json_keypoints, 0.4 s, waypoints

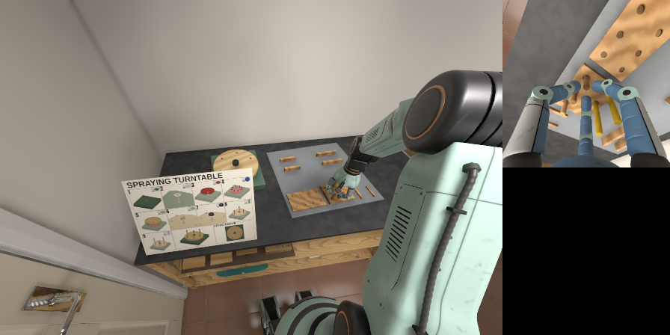R 401 -228 76, 1 -1 -100, 98 18 0, 20, tips 0 -18 147, 15 9 147, -15 9 146. Base. Camera 51 199 692, 66 -10 -74, -14 -99 0
{"arm": {"points": [400.5, -226.5, 196.1, 381.4, -231.6, 76.0, 420.7, -224.6, 76.1], "thumb": [0.0, -18.2, 146.6], "index": [15.4, 9.1, 146.5], "middle": [-15.3, 8.9, 146.4]}, "base": [0.0, 0.0, 0.000]}

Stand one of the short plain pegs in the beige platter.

{"arm": {"points": [400.0, -226.5, 179.4, 381.0, -231.7, 59.4, 420.7, -224.6, 59.5], "thumb": [0.0, -17.7, 147.1], "index": [15.9, 8.6, 146.7], "middle": [-15.2, 9.0, 147.0]}}
